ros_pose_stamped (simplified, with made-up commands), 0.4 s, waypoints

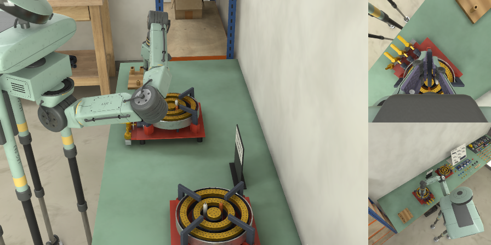R 392 354 196, -23 8 -97, 30 95 0, 9. Base. Camera 1183 -987 1005, -36 75 -56, 90 43 -1
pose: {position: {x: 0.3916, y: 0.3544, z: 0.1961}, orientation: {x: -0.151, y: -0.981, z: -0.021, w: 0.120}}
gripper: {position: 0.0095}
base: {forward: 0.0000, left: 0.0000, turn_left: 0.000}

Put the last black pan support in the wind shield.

pose: {position: {x: 0.3929, y: 0.3519, z: 0.1684}, orientation: {x: -0.148, y: -0.981, z: -0.018, w: 0.120}}
gripper: {position: 0.0000}
base: {forward: -0.0001, left: 0.0000, turn_left: 0.000}
